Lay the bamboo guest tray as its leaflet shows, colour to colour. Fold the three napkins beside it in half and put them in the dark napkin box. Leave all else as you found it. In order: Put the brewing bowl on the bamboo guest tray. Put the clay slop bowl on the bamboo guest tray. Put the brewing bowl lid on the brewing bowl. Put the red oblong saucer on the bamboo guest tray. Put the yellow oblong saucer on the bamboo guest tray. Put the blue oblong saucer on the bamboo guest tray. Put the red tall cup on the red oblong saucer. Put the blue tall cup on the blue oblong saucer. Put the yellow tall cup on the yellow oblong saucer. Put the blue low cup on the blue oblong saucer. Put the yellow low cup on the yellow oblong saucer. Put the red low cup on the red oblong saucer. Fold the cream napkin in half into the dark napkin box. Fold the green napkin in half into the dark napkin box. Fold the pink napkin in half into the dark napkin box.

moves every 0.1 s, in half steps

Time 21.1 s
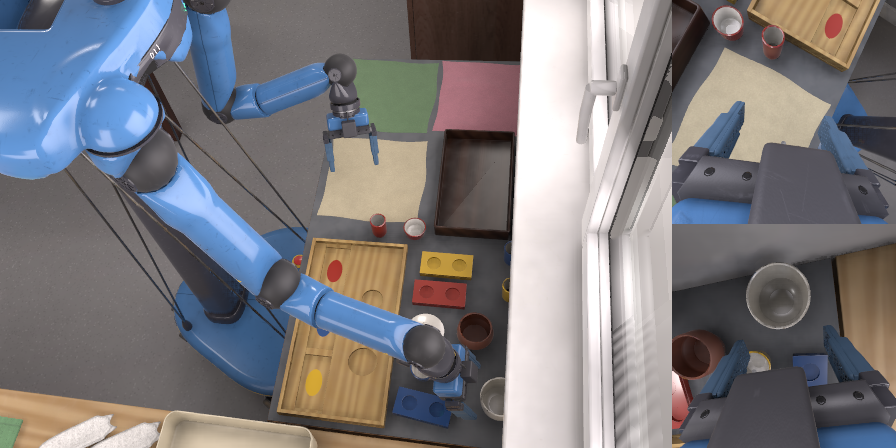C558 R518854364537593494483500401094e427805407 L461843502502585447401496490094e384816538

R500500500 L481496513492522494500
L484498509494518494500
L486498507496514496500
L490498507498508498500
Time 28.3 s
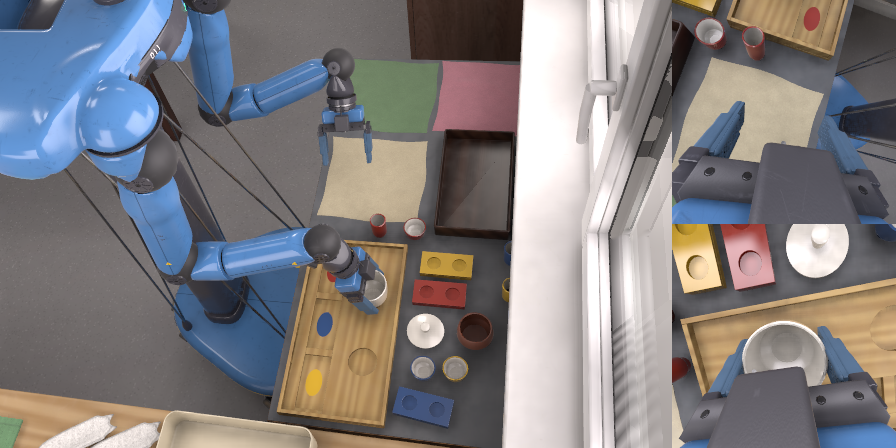C558 R470860425537593494483500401081e370817430 L458842504498582443400500504094e382816536

hold
hold
hold
R500504500500500502500
R500508500500500504500
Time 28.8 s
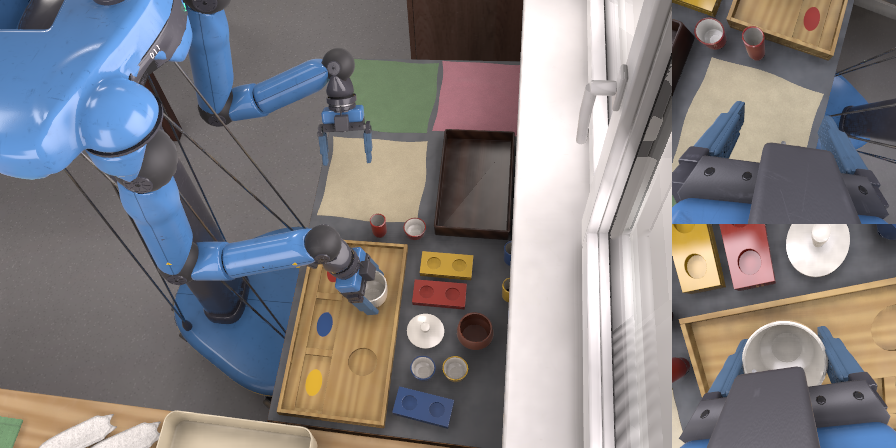C558 R470861425536593494483500401081e370817430 L458842504498582442400500504094e382816536

R498510500500500504500
R498510500500500504500
R498508500
R498508500
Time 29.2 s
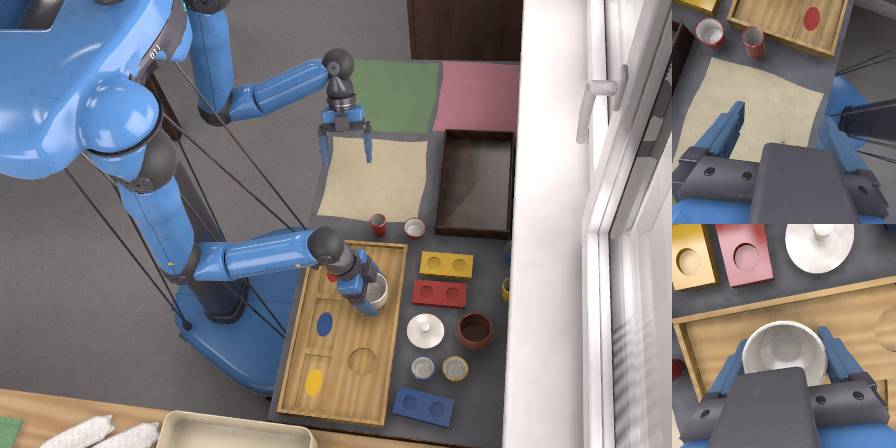C558 R470863425534594494483500401081e371817430 L458842504498582442400500504094e382816536

R498508500
R500506500
hold
hold
R500504500500500500513
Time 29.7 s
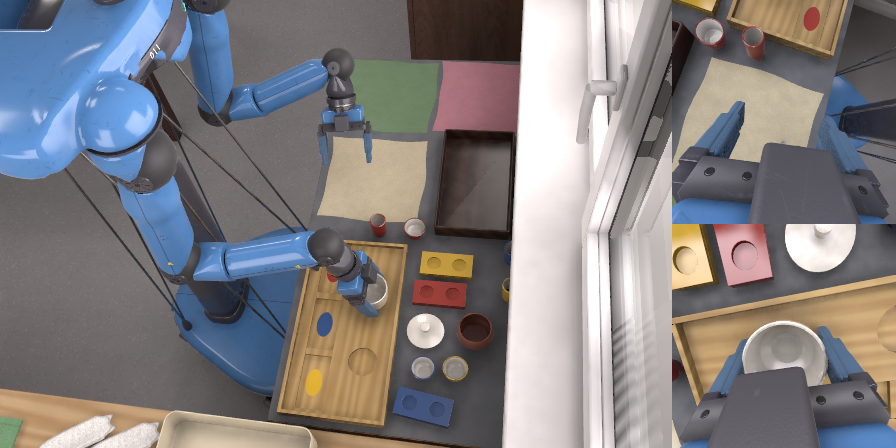C558 R470864425534594494483500401081e371817430 L458842504498582442400500504094e382816536

hold
hold
hold
hold
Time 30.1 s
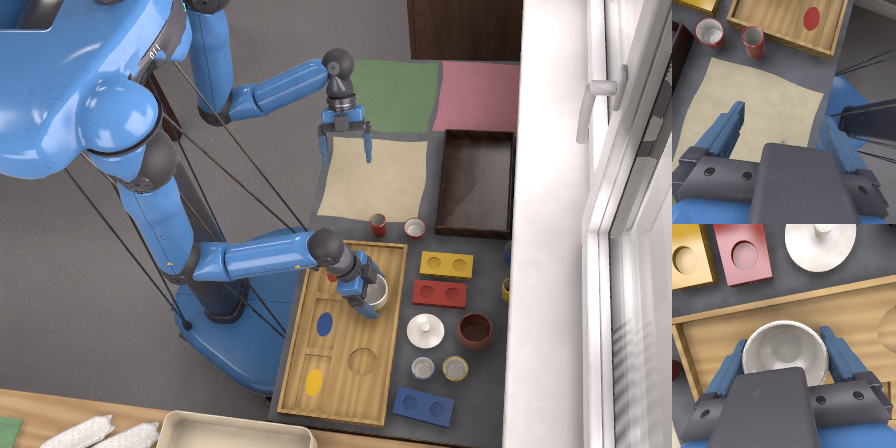C558 R470864425534594495483500401093e371817430 L457842504498582442400500504094e382816536

R500500500
hold
hold
hold
R500492500
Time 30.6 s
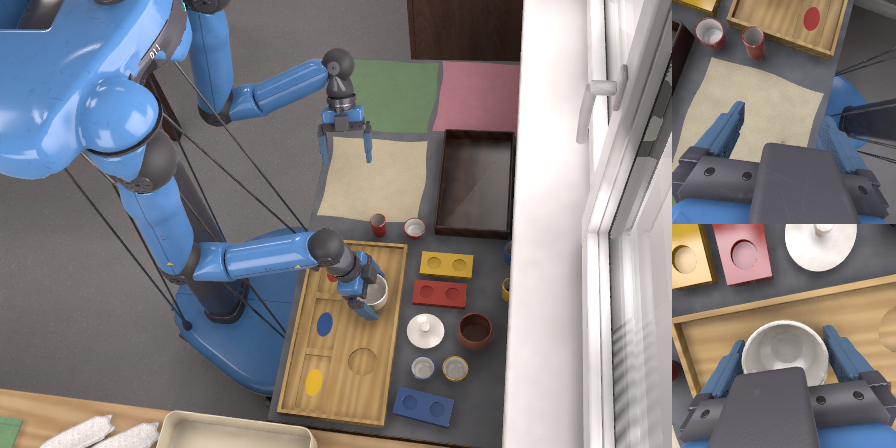C558 R470864425534594494483500401094e371817430 L458842504498582442400500504094e382816536

R500484500
R498474500
R496464500
R498454500
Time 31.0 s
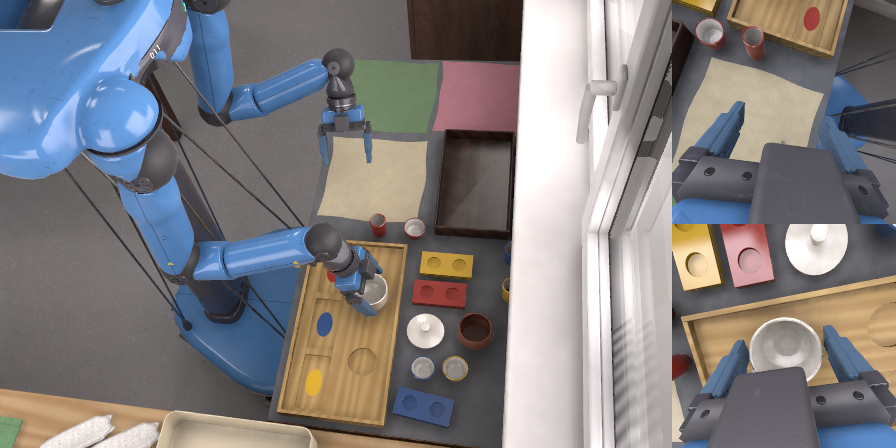C558 R470858425534594494483500401094e371817430 L458842504498582442400500504094e382816536

R500452500
R512456493500500502500
R525462487500500504500
R545476477500500506500
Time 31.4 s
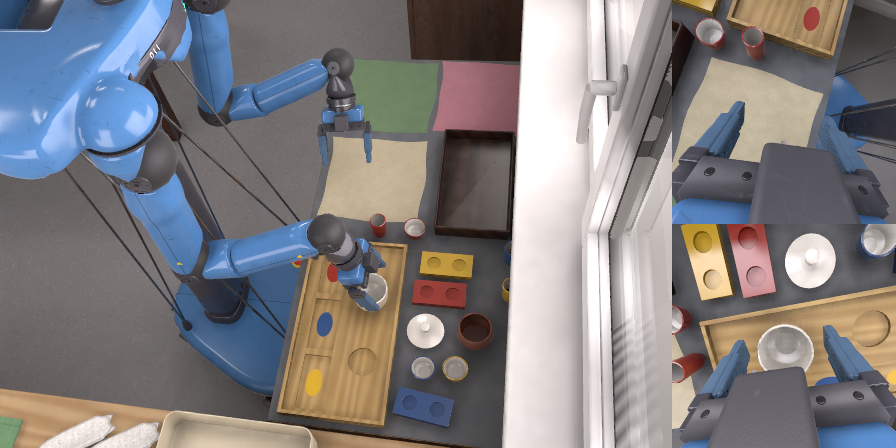C558 R473848423532595495483500401094e377818430 L457842504498582442400500504094e382816536

R560490471500500506500
R570496466500500508500
R574500464500500508500
R574502464502500506500
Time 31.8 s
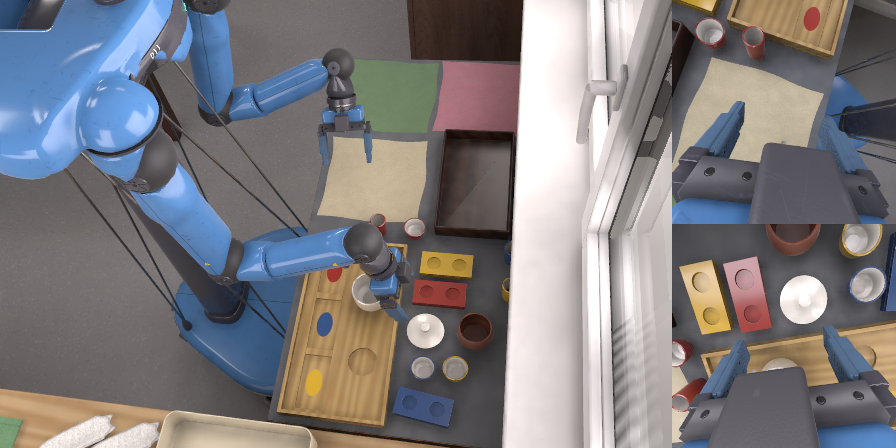C558 R489848415527596496484500401094e396818428 L458842504498582443400500504094e382816536

R574506466500500504500
R574512466
R574514466
R568516468
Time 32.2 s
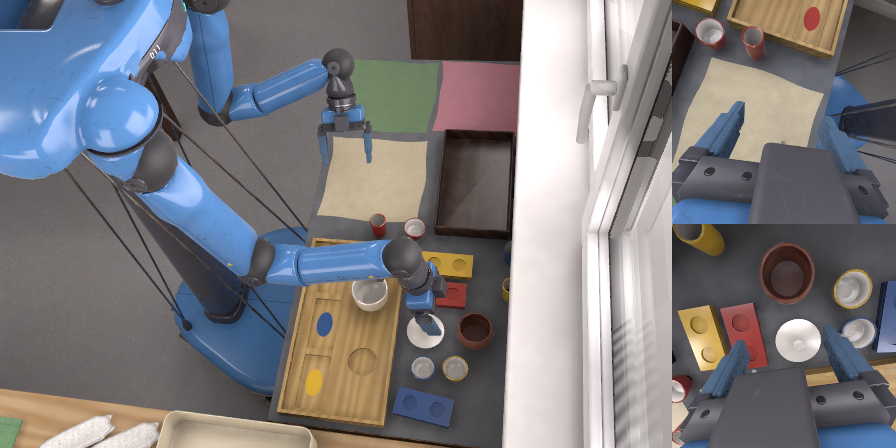C558 R506851407525597496483500401094e413814425 L458842504498582442400500504094e382816536

R561516473
R549514479
R539510484
R525508489
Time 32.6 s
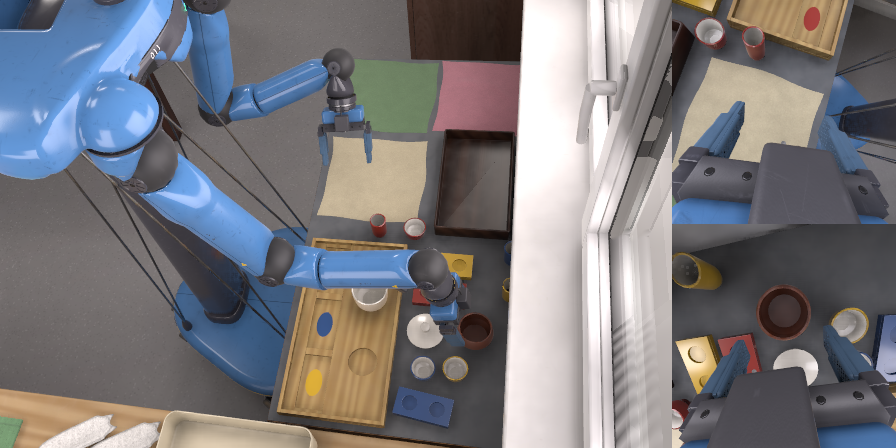C558 R516854402525597496483500401094e423809422 L458842504498582443400500504094e382816536

R514504493
R506500498
hold
R500500500
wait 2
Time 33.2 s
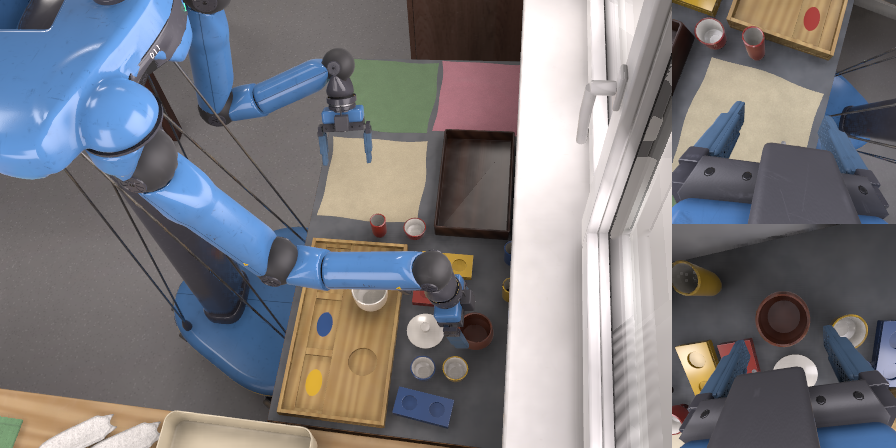C558 R517855401525597495483500401094e425809421 L458842504498582442400500504094e382816536

R504504500
R508510498
R514520497
R518528495
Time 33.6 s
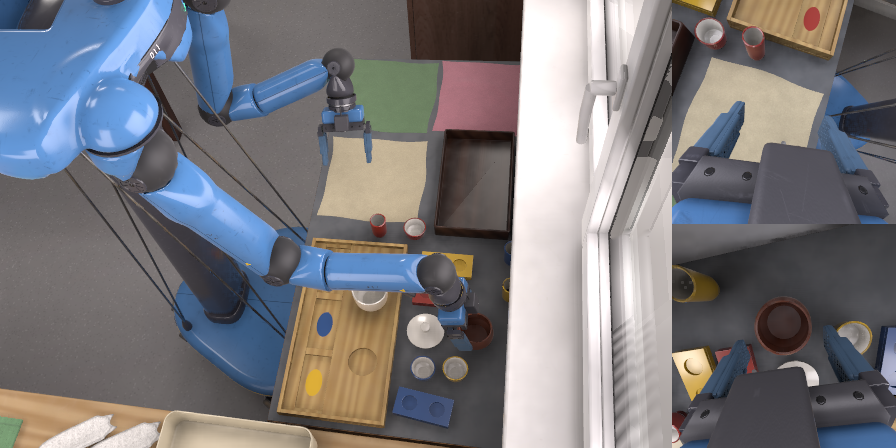C558 R520858401525597495483500401094e426808421 L458842504498582442400500504094e382816536

R520532495
R518532497
R514532497
R512528497
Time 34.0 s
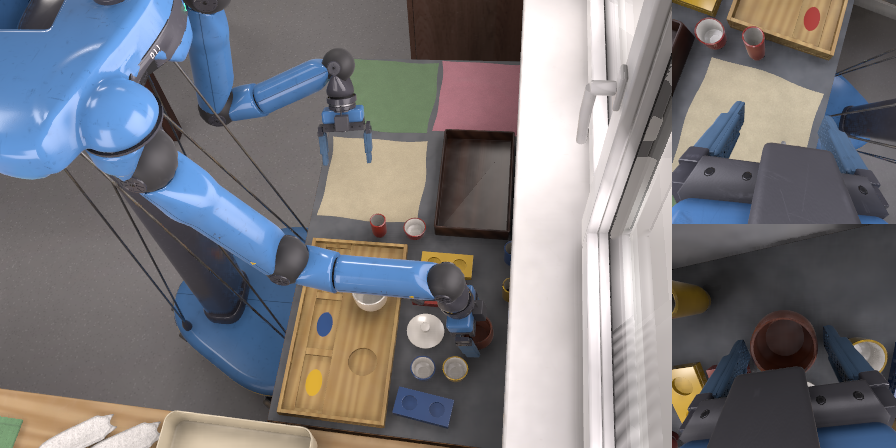C558 R523865400525597495483500401094e430806420 L458842504498582442400500504094e382816536

R508520500
R504514500
R502508500
hold
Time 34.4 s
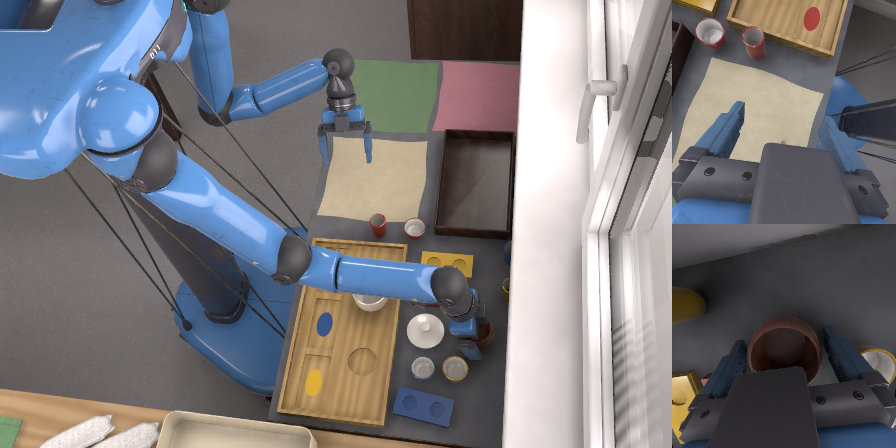C558 R524868400526597495483500401094e432805420 L458842504498582442400500504094e382816536

hold
R500498500500500500497
hold
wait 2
R498500500500500500497
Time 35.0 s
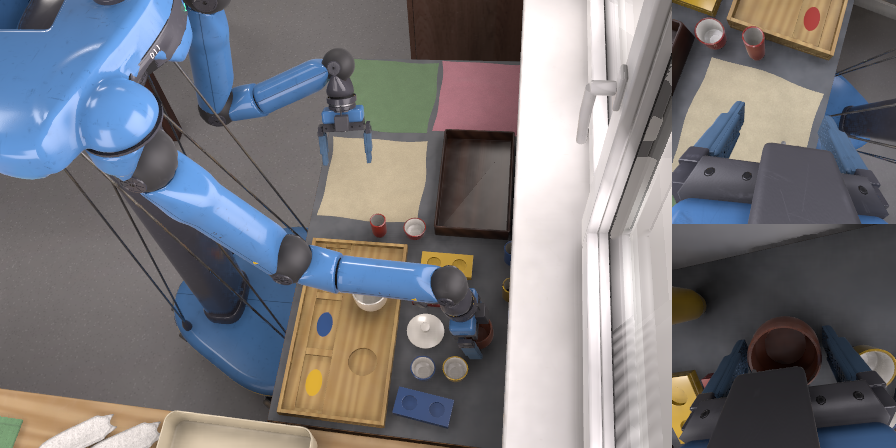C558 R524868400525597495483500401088e432805420 L458842504498582442400500504094e382816536

hold
R500500500500500500497
hold
R500498500500500500497
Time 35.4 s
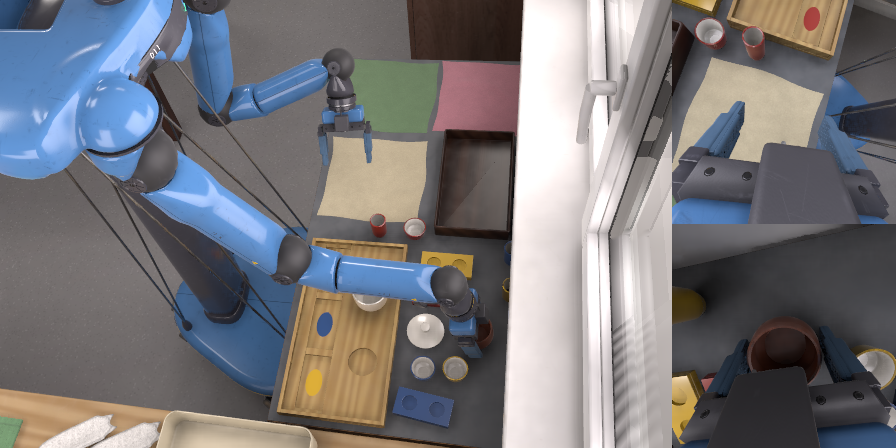C558 R524868400525597495483500401082e432805420 L458842504498582442400500504094e382816536

hold
R500500500500500500497
hold
R500500500500500500497
hold
R500498500500500500497
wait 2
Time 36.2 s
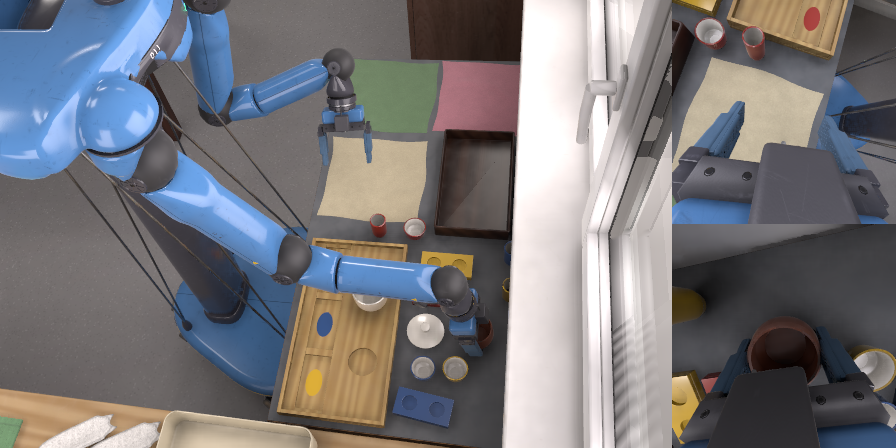C558 R524868400525597495483500401078e432805420 L458842504498582442400500504094e382816536

hold
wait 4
R498490500
R498482500
R498472500
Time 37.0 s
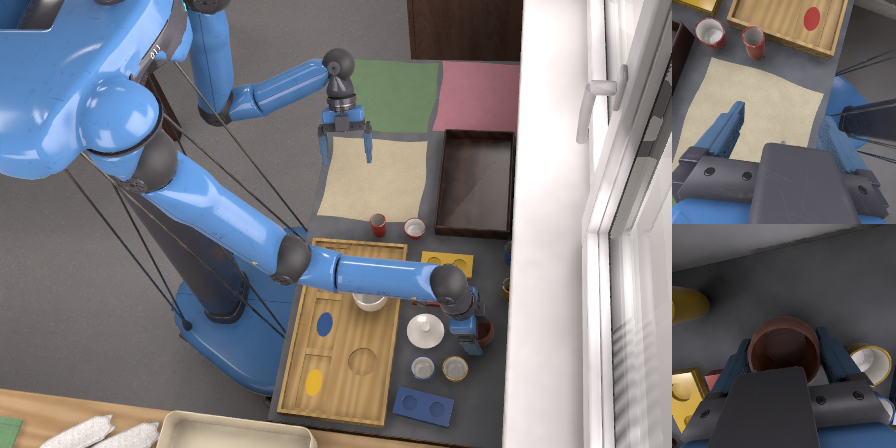C558 R524866400525597495483500401078e431805420 L458842504498582442400500504094e382816536

R496462500
R492454500
R484454499
R468464494
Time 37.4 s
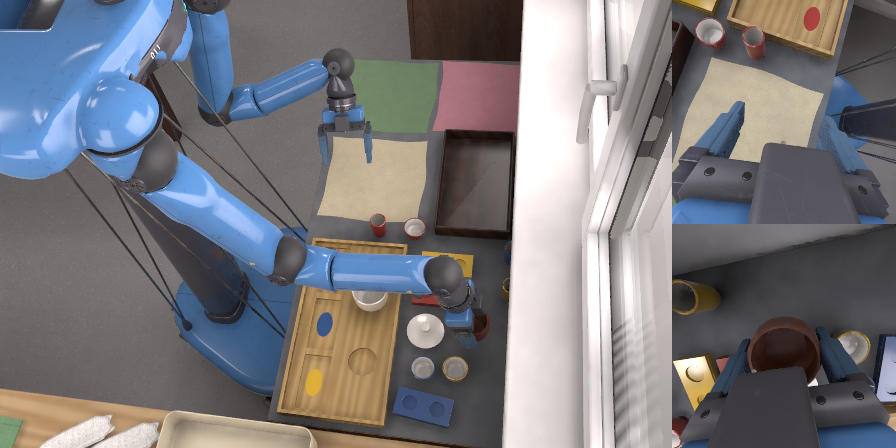C558 R521856400526597495483500401078e429806420 L458842504498582442400500504094e382816536

R449478489
R431490484
R421496482
R419500483
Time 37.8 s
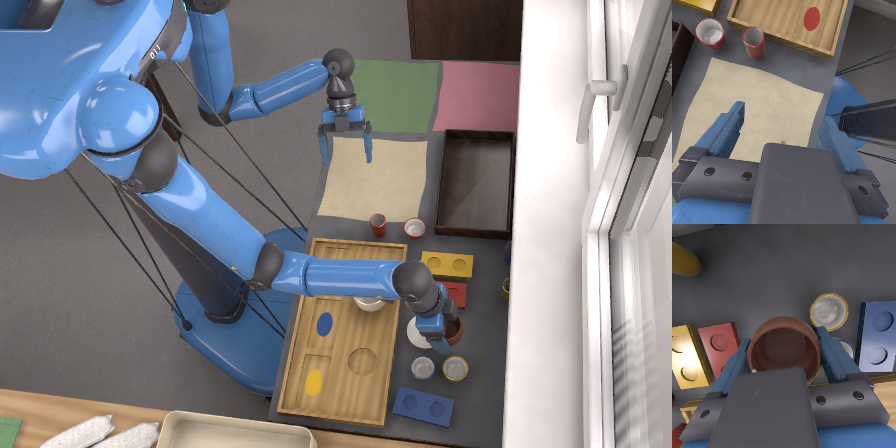C558 R506854396526597495483500401078e417812421 L458842504498582442400500504094e382816536

R417500481
R417500481
R417500483
R417500483
